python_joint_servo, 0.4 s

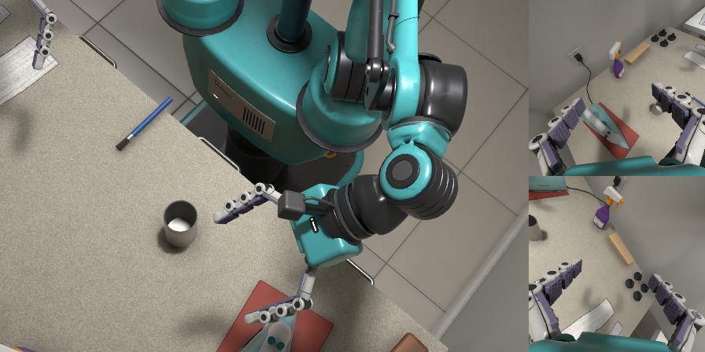R joints 21 -26 96 41 59 94, 459 -191 1160, 69 33 -64, 65 -68 34, 116. L joints 35 -16 89 47 73 106, 466 266 1218, 64 -40 -65, -52 -85 1, 116. Torso joints 92. Camera 649 363 2080, -32 -16 -93, -65 76 10
right.servo_j([0.372, -0.454, 1.667, 0.718, 1.022, 1.643])
right.gripper.move(0.116)
left.servo_j([0.613, -0.273, 1.553, 0.821, 1.273, 1.849])
left.gripper.move(0.116)
torso.move(0.092)

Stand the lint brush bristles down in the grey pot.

right.servo_j([0.374, -0.449, 1.687, 0.719, 1.023, 1.642])
left.servo_j([0.611, -0.274, 1.571, 0.820, 1.271, 1.851])
torso.move(0.051)
